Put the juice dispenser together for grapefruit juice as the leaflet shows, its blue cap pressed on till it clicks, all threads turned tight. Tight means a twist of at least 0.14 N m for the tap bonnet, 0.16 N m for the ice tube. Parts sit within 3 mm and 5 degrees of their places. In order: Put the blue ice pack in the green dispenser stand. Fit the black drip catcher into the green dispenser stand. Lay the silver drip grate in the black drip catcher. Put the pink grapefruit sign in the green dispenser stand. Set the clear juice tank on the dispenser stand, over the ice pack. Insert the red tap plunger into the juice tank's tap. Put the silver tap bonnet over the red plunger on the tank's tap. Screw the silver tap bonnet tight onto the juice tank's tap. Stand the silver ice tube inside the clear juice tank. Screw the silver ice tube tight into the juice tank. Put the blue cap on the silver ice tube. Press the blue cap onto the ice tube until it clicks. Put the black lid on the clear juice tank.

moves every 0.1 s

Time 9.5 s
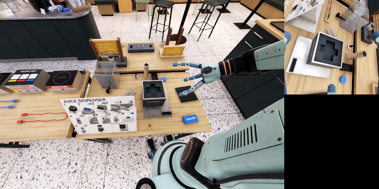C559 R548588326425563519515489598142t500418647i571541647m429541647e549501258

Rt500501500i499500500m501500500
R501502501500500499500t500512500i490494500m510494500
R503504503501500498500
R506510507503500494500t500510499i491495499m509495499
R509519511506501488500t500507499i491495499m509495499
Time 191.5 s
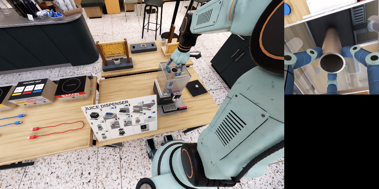C559 R550604356500600501443500418038t500474646i523513646m477515646e549506276

R500500500499550500500t500517493m519486490
R500499500500551500500t500519492i478488489m522485488
R500499500500553500500t500521490i475486486m524483486
R500500500500553501500t500523489i473485485m527482484
R500500500500553501500
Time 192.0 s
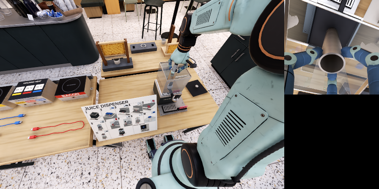C559 R550604356500600500400500500037t500474646i523513646m477514646e549506277

R500499500500553501500m526482484
R499499500500553500500m526481484
R500500500500553500500
R500500500500552501500
R500499501500552501500
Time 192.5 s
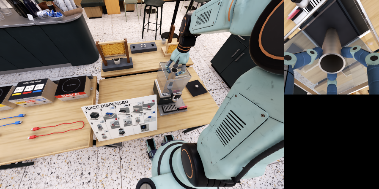C559 R550604356501600500455500589037t500474646i523513646m477514646e549506277

R500499501500553501500
R500500500500553501500
R500500500500552500500
R500499500500552500500
R501499500500553501500
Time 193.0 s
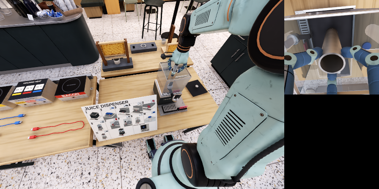C559 R550604356501600500550500587037t500474646i523513646m477514646e548506277

R501500500501553501500
R501500500500553500500
R501499500500553500500
R501499500500552500500
R501500500501553500500
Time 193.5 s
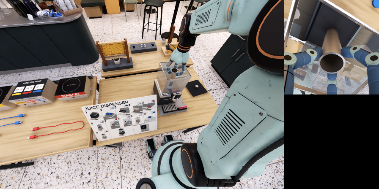C559 R550604356501600499600499506037t500474646i523513646m477514646e549506277

R501500500501552500500
R500499500500553500500
R500500500500554501500
R501500499500554501500m525480484
R501499499500552500500
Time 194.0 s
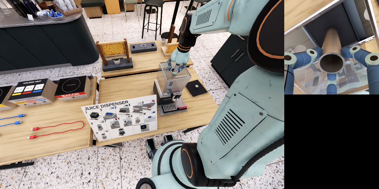C559 R550605356499600500560500420037t500474646i522513646m476514646e549506277

R500499500500546500500
R500499500500538500500
R500499500500522500500
hold
R500499500500501500500
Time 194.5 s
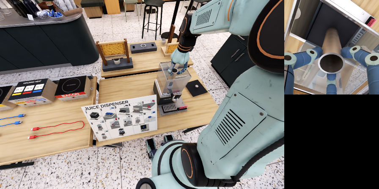C559 R550605356499600500518500402037t500474646i522514646m476513646e549506277

hold
Rt500518493i481488490m520486489
Rt500506498i493496497m507495497
Rt500499500i501500500m499500500
Rt500497500i503501500m498501500
Rt500495500i504502500m496502500
Rt500491500i508505500m492504500
Ri507504500m494504500
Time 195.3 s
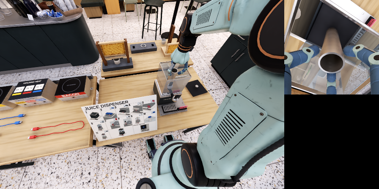C559 R550604356499600500518500402053t500465647i529517646m470517646e549506277

hold
Rt500499500m499501500
hold
R500500500500498499500
R500500500500485499500
R499500500500469500500
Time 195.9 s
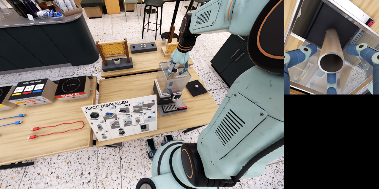C559 R550604356500600500527500404058t500463647i532519646m468519646e549506277

R499500500500457500500
R500500500500451500500
R500500500500448500500
R500500500500448500500
R500500500500448500500
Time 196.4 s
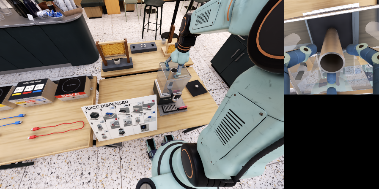C559 R550604356500600499593500462058t500463647i532519646m468519646e548506277

R500500500500448500500
R500500500500448500500
R500500500501447500500
R500500500501446499500
R501500500500447499500
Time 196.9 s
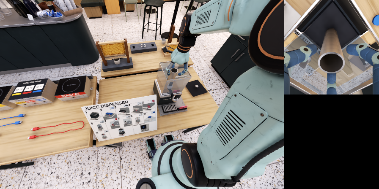C559 R550604357501600500582499557058t500463647i532519646m468519646e548506277

R500500500499448500500
R500500500500448500500
R500500500500448500500
R500500499500447499500
R500501500500447499500
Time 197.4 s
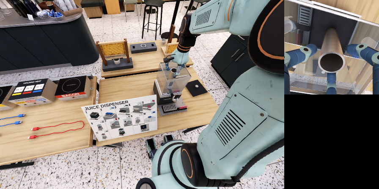C559 R550604356500600500508500600058t500463647i532519646m468519646e548506277

R500500500500447500500
R500500500500447500500
R500500500500447499500
R500500500500448499500
R500500500500448500500
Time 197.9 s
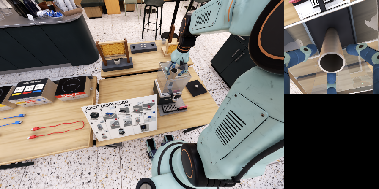C559 R550604356501600501415500552058t500463647i532519646m468519646e548506277

R500500500500448500500
R500500500500447499500
R500500500500447499500
R500500500500447500500
R500500500500447500500
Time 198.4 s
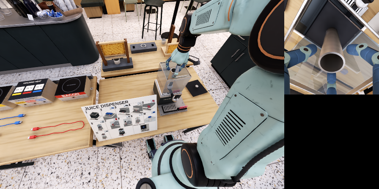C559 R550604356500600500410500457058t500463647i532519646m468519646e549506277

R500500500500449500500
R500500500500453500500
R500500500501462499500t500505500i496498500m504498500
R500500500501478499500
Rt500505500i496498500m504498500
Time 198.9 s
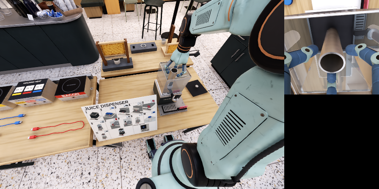C559 R550604356500600500462501407052t500467647i530518646m470517646e549506277

Rt500505500i497497500m504498500
Rt500505500i497497500m504498500
Rt500505500i497498500m504498500
Rt500505500i496498500m504498500
Rt500500499i496498500m504498500
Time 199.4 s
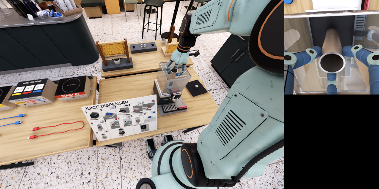C559 R550604356500600500463501407041t500472647i525514647m475515647e548506277

Rt500502499i499500500m501499500
Rt500511496i489494496m511493495
Rt500520492i479488489m521488489
Rt500524489i473484484m527484484
R500500500500503500500
R500499499500515501500i474485485
R500499499500530501500
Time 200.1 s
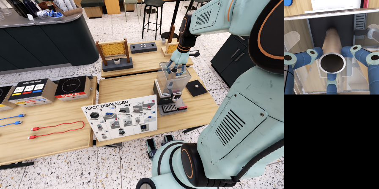C559 R550605356500600501454500411037t500475646i524513646m477514646e549506277

R500499500500543500500
R500499500499549500500
R500499500500551501500
R500500500500552501500
R499499500500553501500
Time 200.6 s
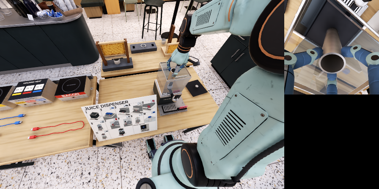C559 R550605356500600501404500471037t500475646i524513646m477514646e549506277

R499499500500553500500
R500500500500553500500
R500499500500553501500
R500499500500552501500
R500500501500552501500
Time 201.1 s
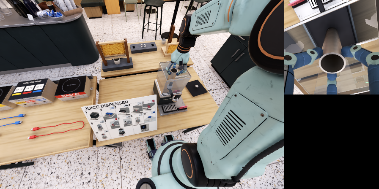C559 R550605356501600500430500572037t500475646i524513646m477514646e548506277

R500500501500553501500
R500499501500553500500t500522490i473486485
R500499501500552500500
R500500501501553501500
R500500501501553501500
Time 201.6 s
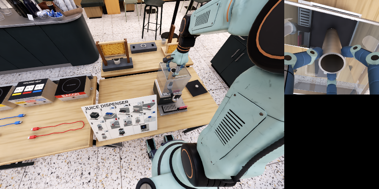C559 R550605356501600500522500597037t500475646i524513646m477514646e548506277

R500499501500552500500
R501499501500553500500
R501500501500553500500
R501500500501553500500
R501499500501553500500
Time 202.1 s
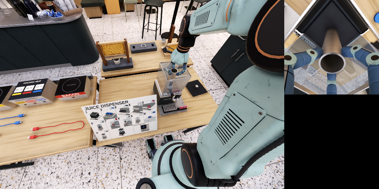C559 R550605356501600500594499535037t500475646i524513646m477514646e549506278

R501499500500553500500
R501500500500552501500
R501500500500553500500i472488485m524483485
R501499500500554500500
R501499501500553500500i468491485m520479487
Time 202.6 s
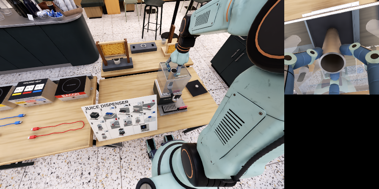C559 R549605356500600499586500449037t500475646i526509645m481518645e549506278

R501499500500552500500i468497486m518473486
R501499499500548500500i470502487m515467485
R500499498500539500500i472508489m513462485
R499500498500524500500t500522490i477513493m511459485
Rt500523489i484512496m511460484
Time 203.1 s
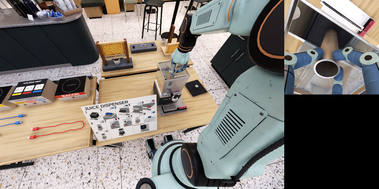C559 R550605357500600500520500402029t500475646i513503641m484525644e548506277

Ri487511497
Rt501522489i490503496m511460484
Rt500517492i493500497m515470487
Rt500506498i497499499m505493498
Rt500499500i501500500m499501500
Rt500497500i502501500m496501500
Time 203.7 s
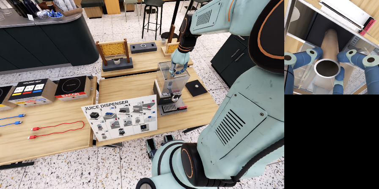C559 R550605356500600500518500402034t500473646i514512643m485527644e548506277

Rt500495500i503502500m494501501
Rt500488500i515507502m485501501
Rt500489500i517508502m484497502
Rt500494500i517508502m490495501
Ri507502502m495493501
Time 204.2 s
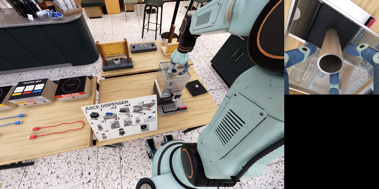C559 R550605356500600500518500402062t500461646i534521646m469523646e549506277

R500500500
Ri498498500
Ri498499500m499499500
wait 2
R499500500500486500500
R498500499500471499500
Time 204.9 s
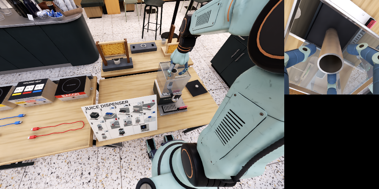C559 R550605356500600500526500404060t500462646i533519646m467520646e549506277

R498500499500461499500
R499500500500455500500
R500500500500454500500
R501500500500454499500
R500500500500459499500
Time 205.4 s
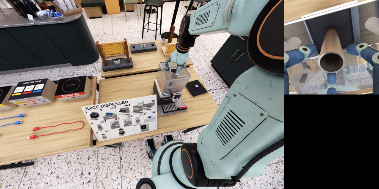C559 R549605356501600500588499452060t500462646i533519646m467520646e548506277

R500500500500465500500t500504500i496498500m504497500
R500500500500480500500
Rt500504500i496498500
R500500500500499500500t500504500i496498500m504498500
Rt500504500i496498500m504498500
